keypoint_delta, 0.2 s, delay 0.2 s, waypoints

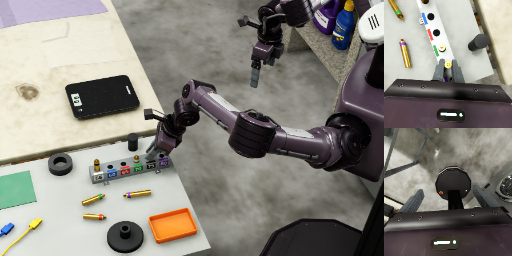R 281 1177 1464, 0 100 0, 49 0 87, 110. L -40 1390 1318, -48 88 3, 7 0 100, 15. Camera 1450, 4 70 72, 100 -6 0

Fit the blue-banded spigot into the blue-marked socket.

R501499500499500501499501501 L492448497499499486501499516
